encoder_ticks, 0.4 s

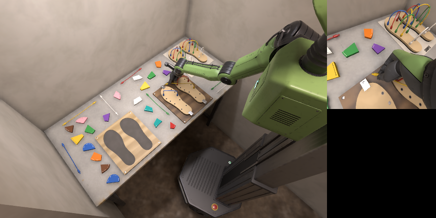R joints 21 11 49 -55 85, 541 -287 30, 20 43 -88, 17 -90 -40, 0, tips 15 39 125, 17 55 126, 6 44 69, -10 40 61. Torso joints 918. Base. Camera 226 456 1105, 21 -44 -87, -89 -45 1
2285,2178,2609,1425,3012,0,15,39,125,17,55,126,6,44,69,-10,40,61,918,0,0,2048

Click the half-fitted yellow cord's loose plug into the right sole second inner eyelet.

2253,2194,2720,1378,2890,0,16,50,122,18,43,123,6,44,66,-10,42,58,918,0,0,2048
